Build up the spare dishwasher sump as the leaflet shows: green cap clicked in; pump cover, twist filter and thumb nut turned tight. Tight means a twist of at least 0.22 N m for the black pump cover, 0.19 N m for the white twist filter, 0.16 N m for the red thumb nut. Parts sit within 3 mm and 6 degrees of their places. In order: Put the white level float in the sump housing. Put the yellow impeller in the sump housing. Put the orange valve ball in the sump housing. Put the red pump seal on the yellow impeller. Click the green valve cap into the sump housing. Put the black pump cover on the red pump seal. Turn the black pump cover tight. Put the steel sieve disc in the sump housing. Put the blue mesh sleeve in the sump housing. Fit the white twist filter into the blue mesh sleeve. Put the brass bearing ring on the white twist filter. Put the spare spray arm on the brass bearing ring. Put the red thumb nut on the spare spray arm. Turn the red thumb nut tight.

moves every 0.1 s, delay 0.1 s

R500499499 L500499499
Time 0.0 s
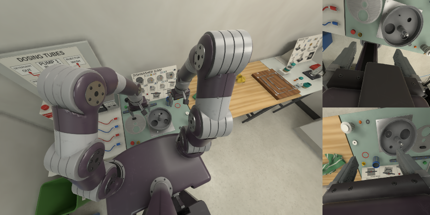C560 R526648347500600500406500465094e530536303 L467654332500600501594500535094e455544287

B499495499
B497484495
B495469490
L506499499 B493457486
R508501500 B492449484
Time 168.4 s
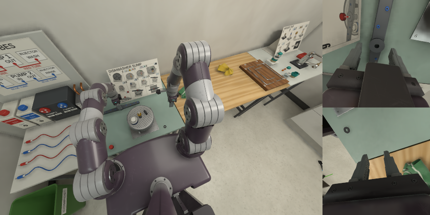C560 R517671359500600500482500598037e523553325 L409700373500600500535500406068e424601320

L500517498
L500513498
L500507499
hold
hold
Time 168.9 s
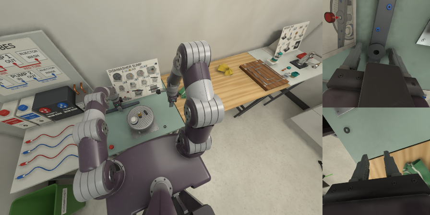C560 R517671359500600500482500598037e523553325 L409708373500600500535500406068e424608320

hold
L500499499500500500460
L500499499500500500460
L500499498500500500460
L501499498501500500490
L501495499501500500490
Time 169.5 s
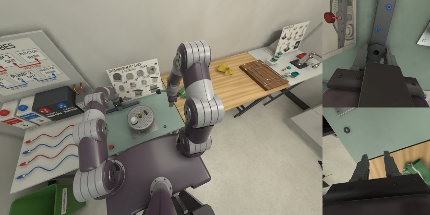C560 R517671359500600500482500598037e523553325 L409708373500600500535500406042e424608320

L501489499500500500490
L502477497
L507465491
L512456486
L517451481
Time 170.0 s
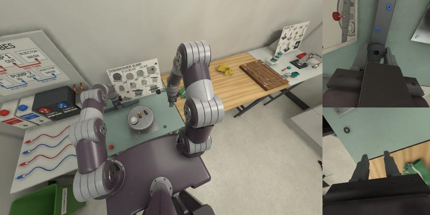C560 R517671359500600500482500598037e524553325 L410700371499600501535501406042e425598319

L520451478
L522452476
L522453475
L523453474
L522455475498500499500
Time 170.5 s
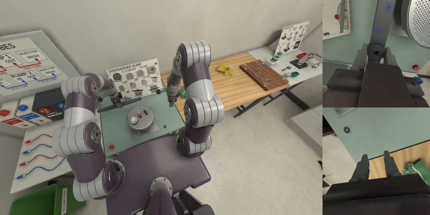C560 R517671359500600500482500598037e523553325 L420676361499600502535502406042e431571309

L521458476
L517466480
L512477486
L506487493
L502494497
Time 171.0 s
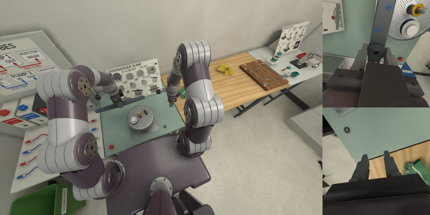C560 R516671360500600500482500598037e523553325 L430657351500600501535501406042e437555298

hold
hold
hold
B497497500
B490488500
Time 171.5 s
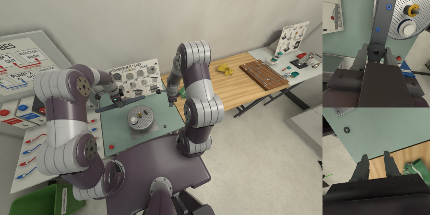C560 R517671359500600500482500598037e523553325 L431656350500600500535500406042e438554297

B480476501
B471465501
B466459501
B466460500
B470465500
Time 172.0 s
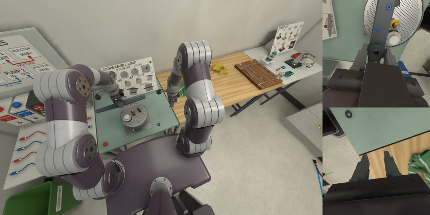C560 R517671359500600500482500598037e524553325 L431656349500600500535500406042e439554296

B478474501
L494501501 B490488501
hold
hold
hold
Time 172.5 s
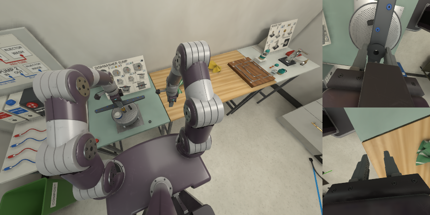C560 R515671360500600500482500598037e521553326 L429655350500600500535500406042e435554297

hold
hold
hold
hold
hold
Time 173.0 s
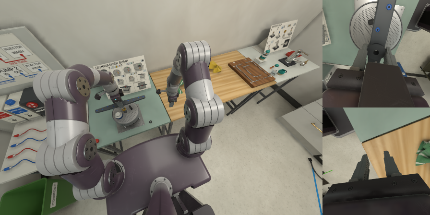C560 R516671359500600500482500598037e523553325 L430656350500600500535500406042e437554297

hold
hold
L501503498
L500508498
L499511498
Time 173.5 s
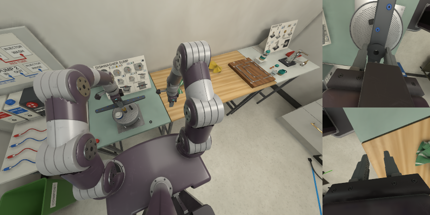C560 R517671359500600500482500598037e523553325 L431656350500600500535500406042e437555297

L499511499500500499500
L499506499
hold
hold
hold
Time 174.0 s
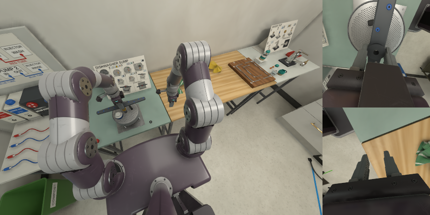C560 R517671359500600500482500598037e523553325 L430661350501600500535500406042e437557298

hold
hold
L500501499501501500500
L499503498
L499504498
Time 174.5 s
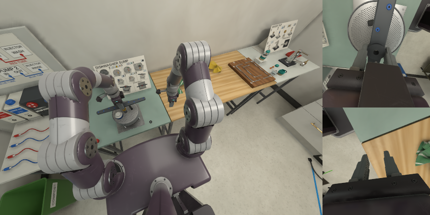C560 R517671359500600500482500598037e523553325 L430661350501600501534500406042e437557299

L499504498
L500505499
L500505499
L500505499
L500505499
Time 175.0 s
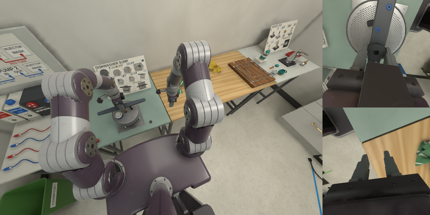C560 R517671359500600500482500598037e523553325 L430664349501600501534500406042e436558300

L500505499
L500504499
L500504499
L500505499
L500505498
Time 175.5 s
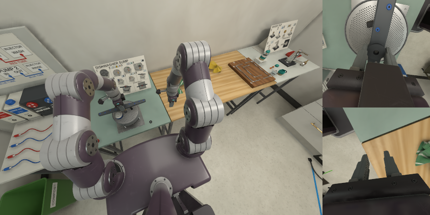C560 R517671359500600500482500598037e523553325 L430667350501600501534500406042e436560301

L500505498
L500505499
L500505499
L500504499
L500503498
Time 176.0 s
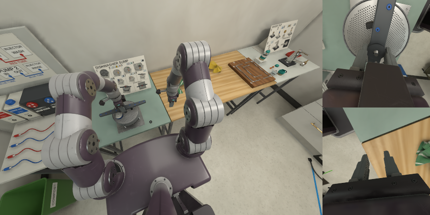C560 R517671359500600500482500598037e523553325 L430671349501600501534500406042e436562302

hold
L500501498
hold
hold
L500499499
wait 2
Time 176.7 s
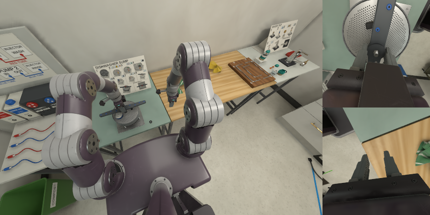C560 R516671360500600500482500598037e523553325 L430671349501600501534500406042e436562303

hold
L500499499500500500511
hold
hold
hold
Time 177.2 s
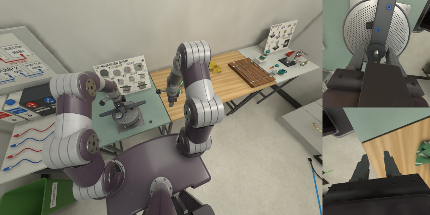C560 R516671359500600500482500598037e523553325 L430671350501600501534500406053e436562303

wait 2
L500498498
L500493498
L499484496500498501500
L497472490500493501500
L494469481500486500500
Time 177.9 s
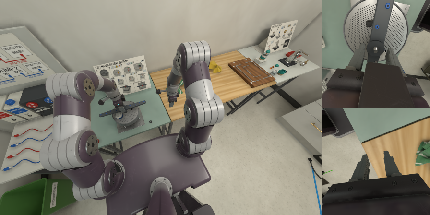C560 R517671359500600500482500598037e523553325 L430667348500600501537501407053e436560301

L489482468500475500500
L483498459499466500500
L476509460499463500500
L470513463499462500500
L467514467499463500500
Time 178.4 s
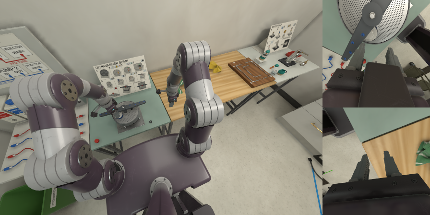C560 R516671360500600500482500598037e523553326 L421663332500600501578501438053e433551290

L464514468499463500500
L462514469499462501500
L461514471499462501500
L460514472499463501500
L458515473500462501500
